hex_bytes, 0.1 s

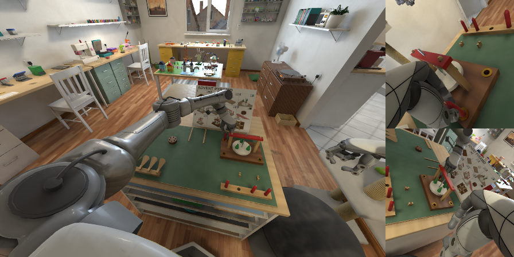R 522 408 259, 0 100 0, -51 0 86, 6, tips 17 35 123, 18 67 124, 7 47 80, -11 44 71. L 207 563 581, 1 100 0, -76 1 65, 2, tips 16 -37 134, 17 -61 136, 7 -49 68, -11 -46 60. Base. Camera 648, 0 66 75, 100 0 0

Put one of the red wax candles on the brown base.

800800800800800800F108008008008008008008008008008008008008017F4836800800800FFC800800800800800800800800800800800800800800800
